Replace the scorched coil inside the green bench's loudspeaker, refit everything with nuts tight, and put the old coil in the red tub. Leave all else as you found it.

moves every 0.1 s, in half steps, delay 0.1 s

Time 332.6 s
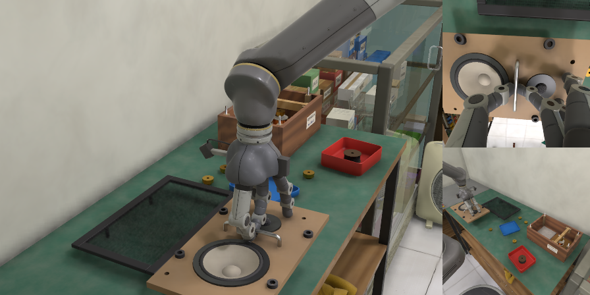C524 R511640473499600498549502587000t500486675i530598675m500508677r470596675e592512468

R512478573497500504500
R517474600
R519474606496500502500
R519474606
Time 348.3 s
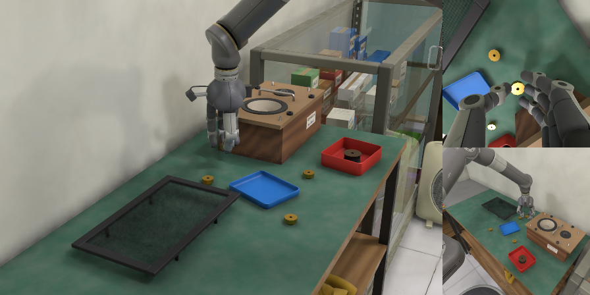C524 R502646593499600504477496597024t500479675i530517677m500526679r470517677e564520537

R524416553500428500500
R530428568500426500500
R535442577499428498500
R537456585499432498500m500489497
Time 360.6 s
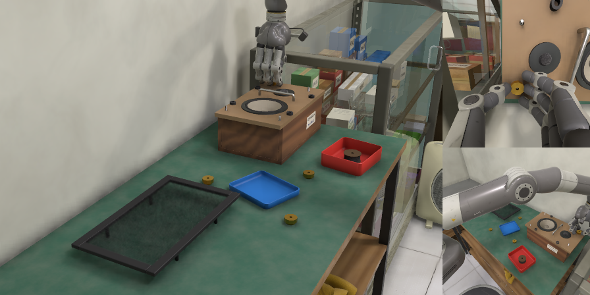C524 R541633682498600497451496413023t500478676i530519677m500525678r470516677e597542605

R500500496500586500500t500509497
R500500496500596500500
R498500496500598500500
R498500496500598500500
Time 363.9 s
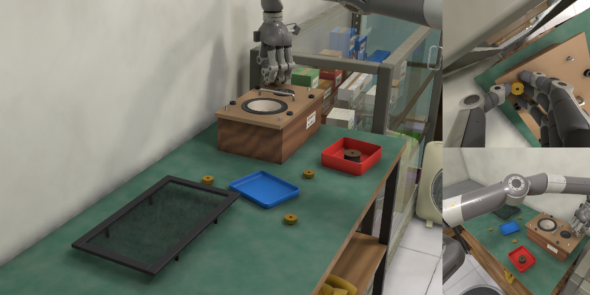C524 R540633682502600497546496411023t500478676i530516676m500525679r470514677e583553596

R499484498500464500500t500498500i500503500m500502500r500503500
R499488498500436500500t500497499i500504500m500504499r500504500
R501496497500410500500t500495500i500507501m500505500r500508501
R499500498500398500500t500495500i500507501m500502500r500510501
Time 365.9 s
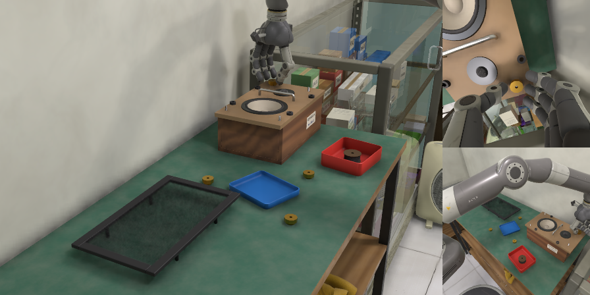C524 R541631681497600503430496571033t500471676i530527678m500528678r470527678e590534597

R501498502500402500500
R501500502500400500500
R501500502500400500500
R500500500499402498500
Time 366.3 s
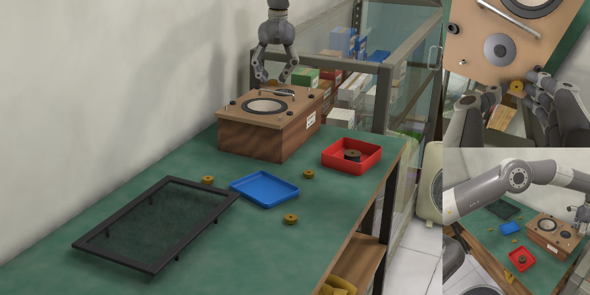C524 R541631681496600500400496504033t500471676i530527678m500528678r470527678e594535601

R498502501500400500500
R498502501500398500500e524522523
R500502500500410500500e525522525
R500508504500438500500
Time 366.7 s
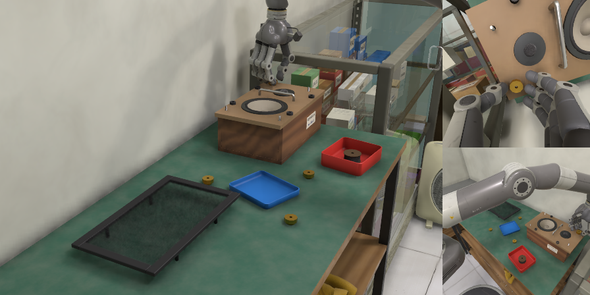C524 R541632681497600497426496433033t500471676i530527678m500528678r470527678e597539605

R498512501500464500500
hold
hold
R500500500500500500500
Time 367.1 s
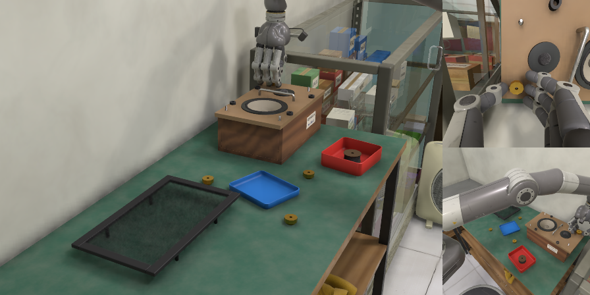C524 R541633682498600497451496413033t500471676i530527678m500528678r470527678e599542606

R500500500
hold
Rt500505500i500495500m500494500r500495500
hold
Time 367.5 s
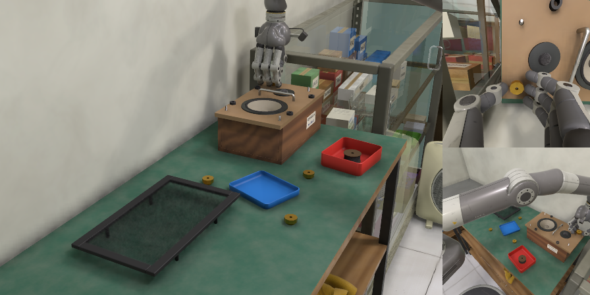C524 R541633682498600496451496413033t500471676i530527678m500528678r470527678e599542606

Rt500505500m500494500r500495500
Rt500505500i500495500m500500499r500495500
Rt500500499i500495500r500495500
Rt500503499i500499500m500495499r500499500
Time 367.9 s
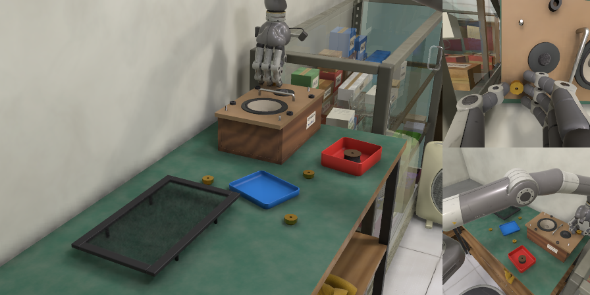C524 R541633682498600496451496413027t500475676i530522678m500525679r470521678e599542606

Rt500507498i500499499m500492498r500498499
Rt500511496i500498498m500490497r500497498
R500500500500518500500m500491498
R499500498500558500500i500498499m500490498e490486490
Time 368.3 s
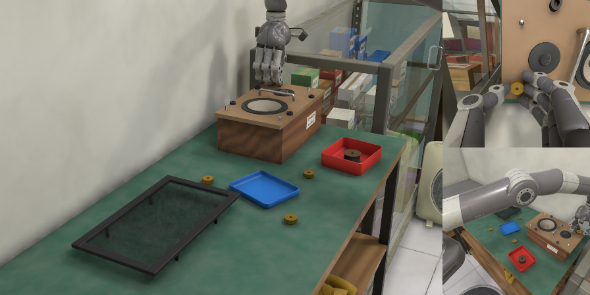C524 R541633682498600497449496414025t500477675i530518677m500525678r470517677e599542606

R501500497500586500500t500509497
R500500496500594500500m500489497
R499500498500596500500
R499500498502598499500
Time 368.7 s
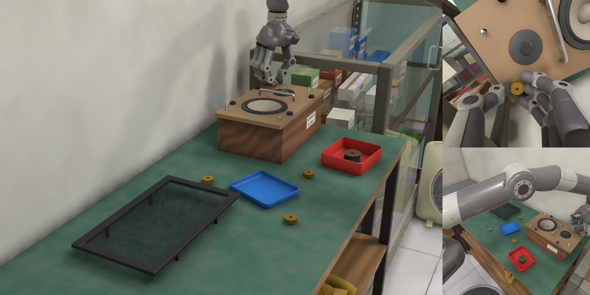C524 R541633682496600498408496461025t500477675i530517676m500525679r470516676e597539604

R498500496502598499500
R498500496500598500500
R499500498500600500500
R499500498500602500500
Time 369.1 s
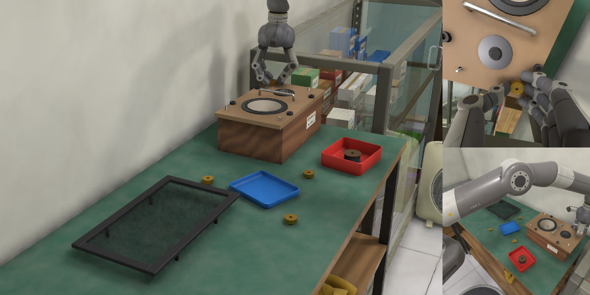C524 R541633681496600501406496534025t500477675i530517676m500525679r470516676e595535601

R497500499500602500500
R497500499500602500500
R497500499500600500500
R497500499500600500500
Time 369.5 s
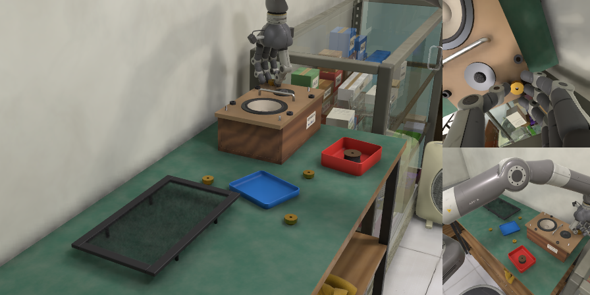C524 R541633681498600503457496590025t500477675i530517676m500525679r470516676e591535598

R497500499500602500500
R497500499500602500500
R498500501500604500500
R498500501500606500500
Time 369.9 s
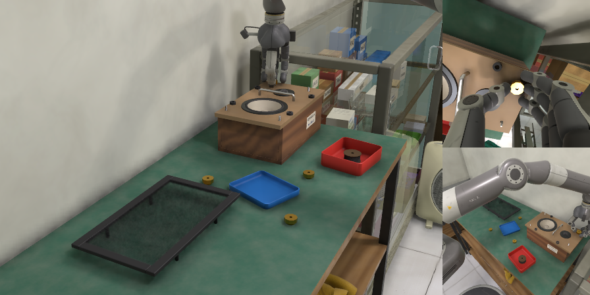C524 R540633681501600503532496595025t500477675i530517676m500525679r470516676e587537595

R498500501500606500500
R499500503500606500500
R499500503500606500500
R499500503500606500500
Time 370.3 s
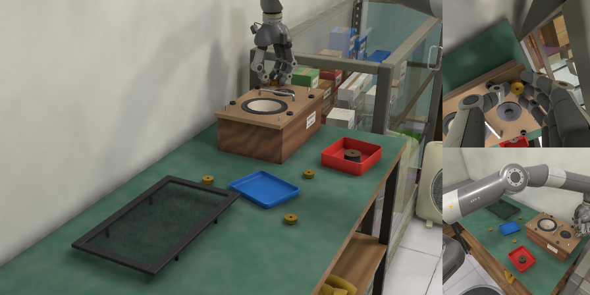C524 R540633681503600502591496541025t500477675i530517676m500525679r470516676e584543595

R501500502500606500500
R501500502500604500500
R501500502500604500500e500524504
R501500502500602500500
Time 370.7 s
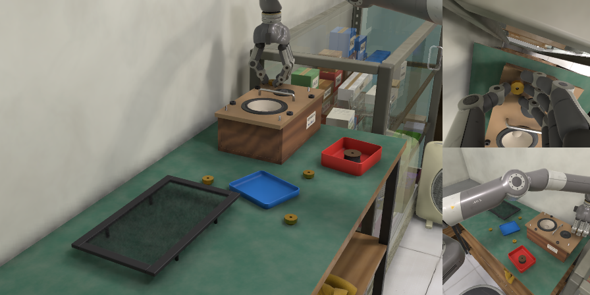C524 R540633682504600499593496463025t500477675i530517676m500525679r470516676e584548596

R503500501500602500500
R503500501500588500500
R502500499500550500500
hold
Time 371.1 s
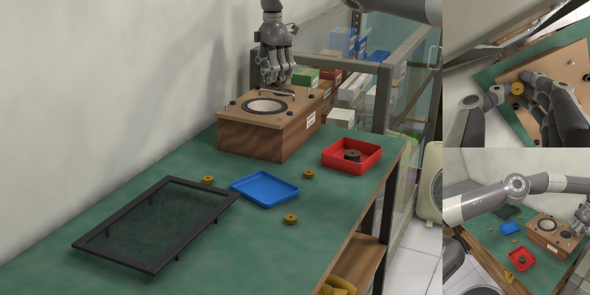C524 R540634682502600497549496413025t500477675i530517676m500525679r470516676e584552597

hold
R500498500t500508498m500490497
R500496500500496500500t500504499m500496499
R500490500500484500500t500499500m500501500
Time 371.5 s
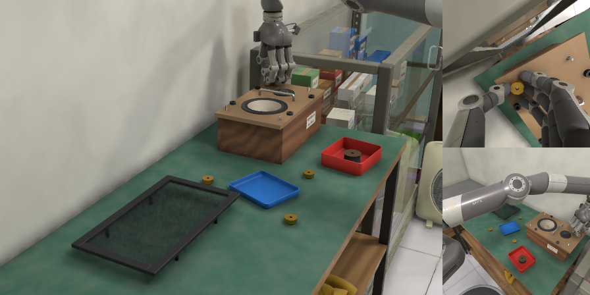C524 R540633682502600497547496412025t500477675i530517676m500525679r470516676e584552597

R499486498500466500500t500498500i500502500m500502500r500502500
R499490498500436500500t500497500i500504500m500503500r500504500
R499496498500408500500t500496500i500506501m500503500r500508501
R499500498500398500500t500496500i500507501m500501499r500508501
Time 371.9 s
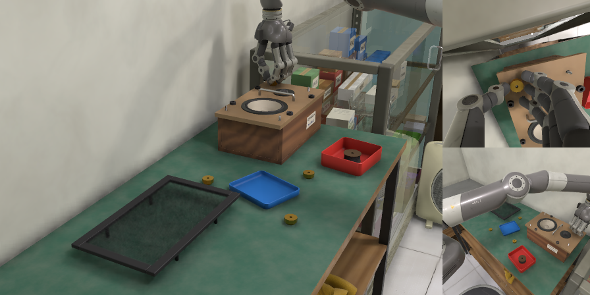C524 R540632682503600498575496434029t500475676i530519676m500528679r470518676e584551597

R501500497500396500500i500506501r500507501
R501500497500396500500t500498500m500499499e492480486
R501500497500396500500i500503501
R499500498500396500500t500499500
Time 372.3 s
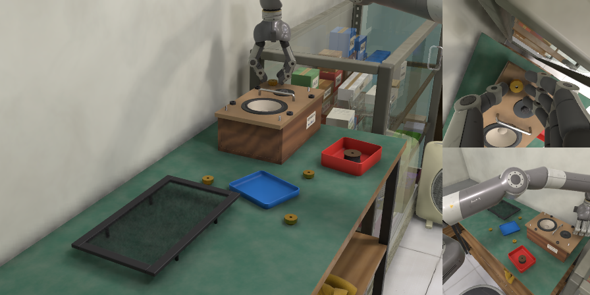C524 R540632681504600500600496507033t500472676i530525677m500528678r470526677e583547595

R499498498500396500500r500501501
R501498497500396500500
R501498497500396500500
R504500498500398500500
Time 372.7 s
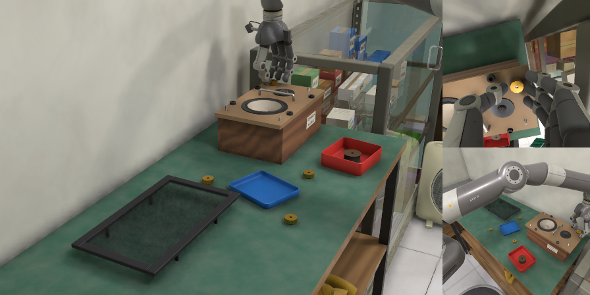C524 R540632681502600503564496577033t500471676i530526678m500527678r470527678e584541594

R504500500500396500500
R503500501500396500500
R502500499500396500500
R503498501500398500500
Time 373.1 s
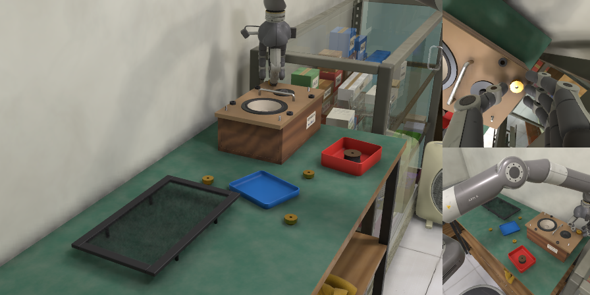C524 R541632681499600504490496599033t500471676i530526678m500527678r470527678e587536595

R503498501500400500500
R503500501499400498500
R500500500499402498500
R501500502500402500500
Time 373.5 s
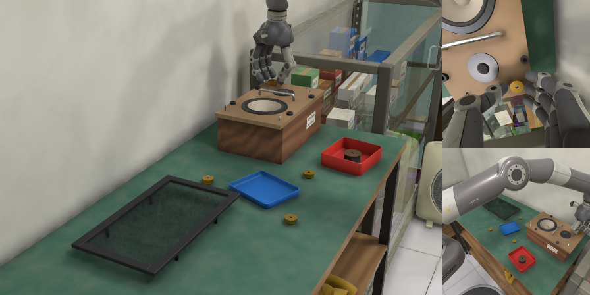C524 R541632681497600503424496564033t500471676i530526678m500527678r470527678e591534598

R501500502500400500500
R501498502500400500500
R499500503498402501500
R498502501498402501500
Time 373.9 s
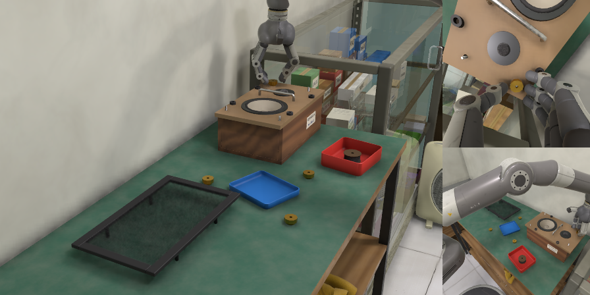C524 R541631681496600500400496494033t500471676i530526678m500527678r470527678e595535601

R501502502500398500500e526522527
R498500501500394500500e535528531
R501502502500410500500e528528526
R501510502500438500500
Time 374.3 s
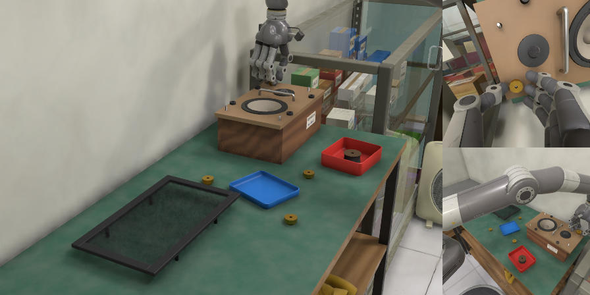C524 R541632682497600497433496426033t500471676i530527678m500527678r470527678e600540607

R497512499500466500500
hold
R500500500500498500500
hold
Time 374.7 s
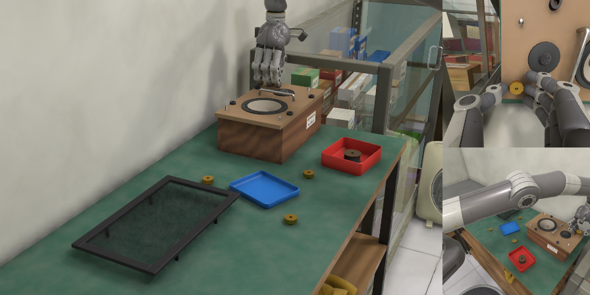C524 R541634682498600496451496413033t500471676i530527678m500527678r470527678e602543608

hold
Rt500505500i500495500m500495500r500494500
hold
Rr500494500
R500500500t500505500i500496500m500501500r500496500
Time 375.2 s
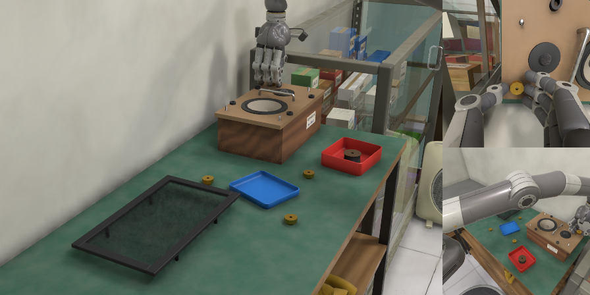C524 R541633682498600496451496413028t500474676i530524678m500525678r470523678e602543608

Rt500504499i500499500m500497499r500498499
Rt500511496i500495499m500493498r500495498
Rt500518492i500492497m500487496r500491496
Rt500519492i500491497m500486496r500491497
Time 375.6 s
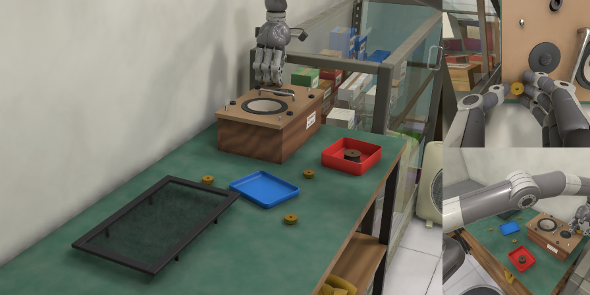C524 R541634682498600496451496413026t500476676i530520678m500525678r470519678e602543608

R498500496500520500500t500519492i500492497m500485495r500492497
R498500496500558500500t500518493m500484495r500496499e488482486
R498498496500586500500m500483495
R497498495502594499500i500499500r500499500
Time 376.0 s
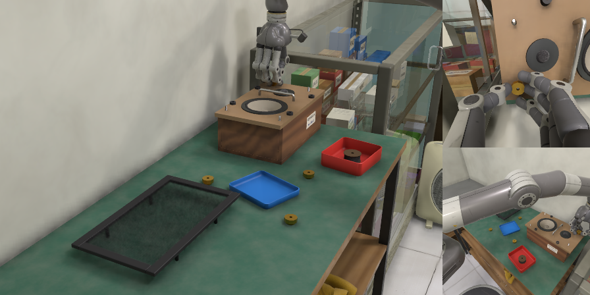C524 R541634682498600497434496425023t500480674i530511674m500526678r470510674e601542607

R497498495500596500500t500516494
R497498495500596500500t500515495i500501501m500484496r500500501
R495498496500598500500t500513495r500501501
R495498496500598500500t500512495i500502501m500485496r500502501
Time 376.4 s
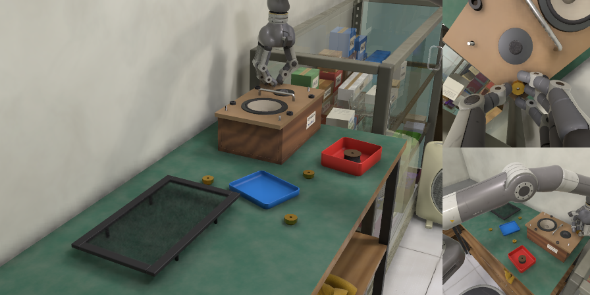C524 R542634682497600499401496486023t500480675i530510674m500526678r470509674e599537605

R496500497500598500500t500510496i500503501m500489497r500503501
R495500498502598499500t500508497i500503501m500490497r500503501
R495498498502600499500i500503501m500489497r500503501
R495500498500602500500
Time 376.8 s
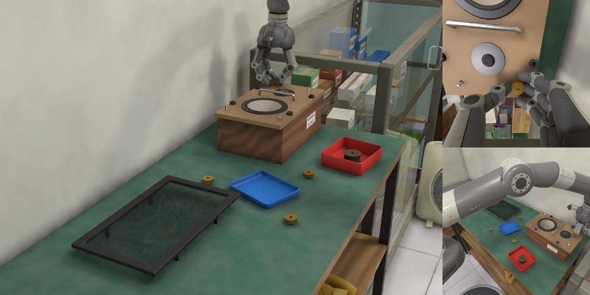C524 R541634681497600502418497556023t500479675i530513676m500525678r470511676e596534602

R496500500500602500500t500510497i500501500m500488497
R496498500500604500500t500511496r500499500
R496500500502604499500t500512496i500499500
R496500502502604499500
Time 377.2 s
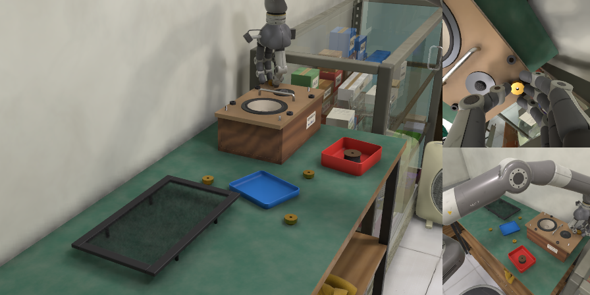C524 R541634681499600503480497598023t500478675i530514676m500525678r470513676e592535599

R496498502500604500500t500511496
R497500504501604502500t500510497
R499500503502604499500t500509497i500501500r500501500
R499498503500604500500t500508498
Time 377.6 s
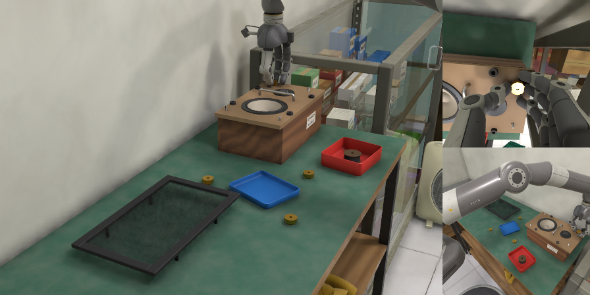C524 R540634681502600503555497583023t500479675i530513676m500525679r470512676e588538597

R500500504500602500500t500507498m500490498r500502501
R502500504500602500500t500506498i500501501m500490497
R501500502502602499500t500506498i500502501m500492498
R501502502500604500500t500505499r500501501
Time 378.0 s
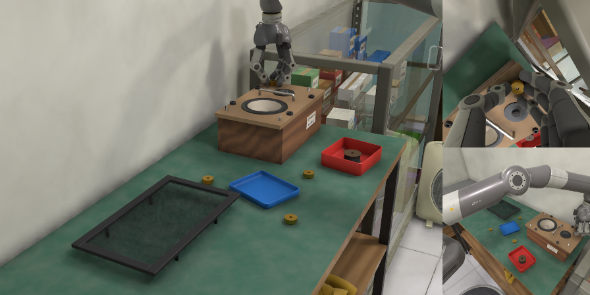C524 R540633681503600501598497520023t500478676i530514676m500525679r470513677e586544597

R502500504500602500500t500504498r500502500
R503500505500568500500i500501500m500491497
R505502504500526500500t500503499i500502500m500493498
R503500501t500504499i500501500m500491497
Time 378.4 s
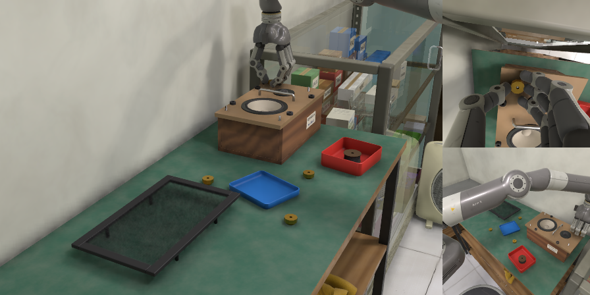C524 R540634681503600498589496455024t500478676i530516677m500525679r470515677e586548598

Rt500508498i500499500m500490497r500499500
Rt500512496i500496499m500488496r500496499
hold
R503500501500514500500t500510496i500498499r500498499
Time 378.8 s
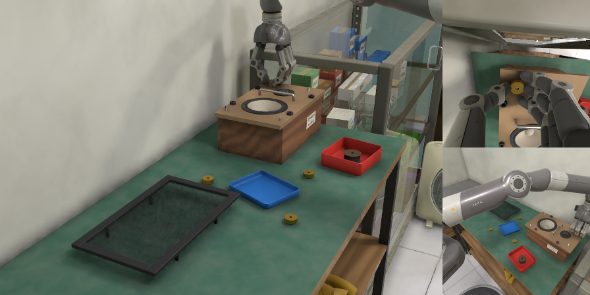C524 R540634682503600498588497453023t500478676i530516677m500524679r470514677e586548598

R503500501500546500500t500508497m500490497
R503500501499558498500t500507498i500501501m500491498r500501501
R502500499499536498500t500506498i500502501m500490497r500502501
Rm500491497
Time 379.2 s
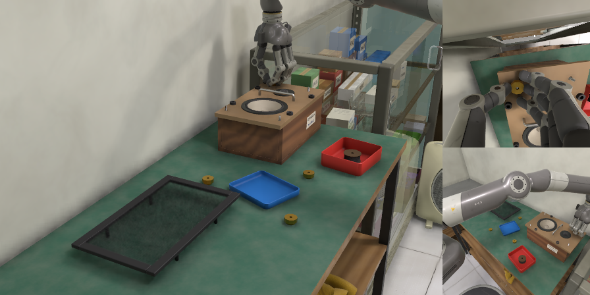C524 R540633682503600497573496432023t500478676i530514676m500525679r470512676e586549598

Rt500505498
Ri500501500r500501500
Rt500503499m500495499
Rt500501500i500499500m500499500r500499500
Rt500499500i500501500m500502500r500501500
Rt500498500i500502500m500503500r500502500
Rt500497500i500504500m500504500r500504500
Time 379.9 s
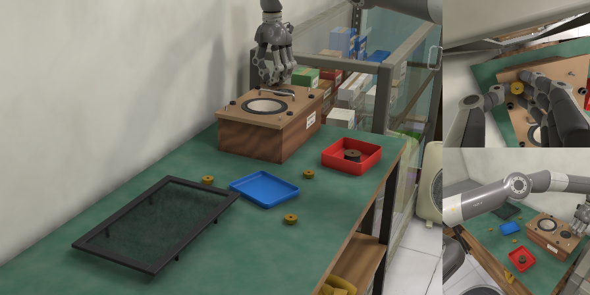C524 R540633682503600497570496428026t500476676i530515677m500525679r470514677e586550598

R500500500t500494500i500509501m500506500r500510501
Rt500493500i500509501m500502500r500510501
Rt500494500i500508501m500499499r500509501
Rt500495499
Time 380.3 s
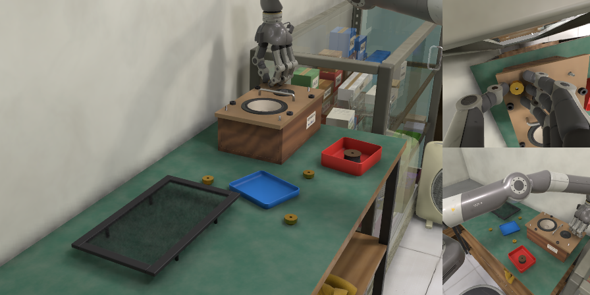C524 R540634682503600497569496428035t500472676i530523678m500530679r470522677e586550599

hold
Rt500499500
Rt500502500m500499500r500501500
hold
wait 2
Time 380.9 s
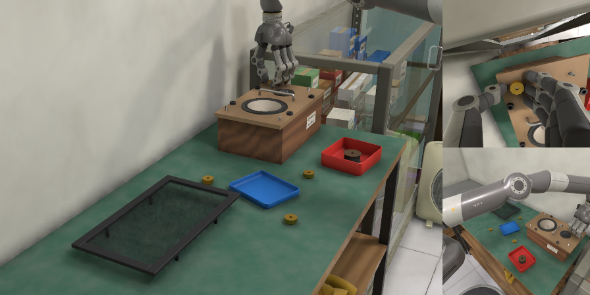C524 R540634682503600497569496428035t500469675i530527678m500528678r470527678e586550599

R500472500500496500500
R502446495500490500500
R503436476501474502500
R506444456500458500500
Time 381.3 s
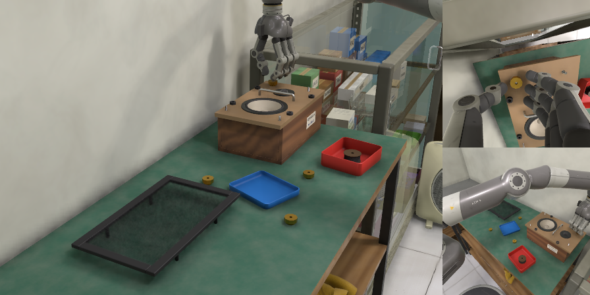C524 R540626681503600497574496432034t500470675i530527678m500528678r470527678e586546598

R506452440500450500500
R511468428499450498500e494400438
R513482415499450498500
R515490406499448498500
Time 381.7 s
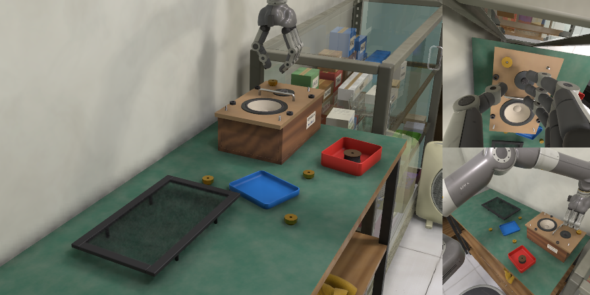C524 R542617667503600499593497464034t500470675i530527678m500528678r470527678e583524585

R516498398499448498500
R515502397499450498500
R516506398499452498500
R516510398499454498500
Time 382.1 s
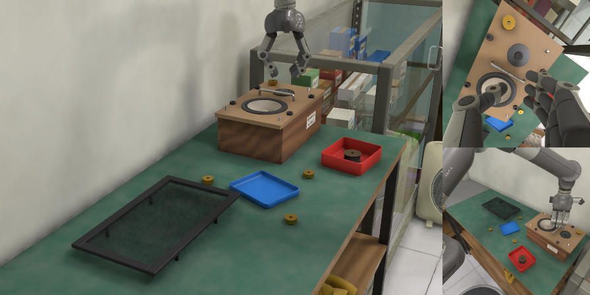C524 R546617645503600500600497503034t500470675i530527678m500528678r470527678e585505570

R516512398499454498500
R516510398499454498500
R514510399499454498500
R515516401499452498500
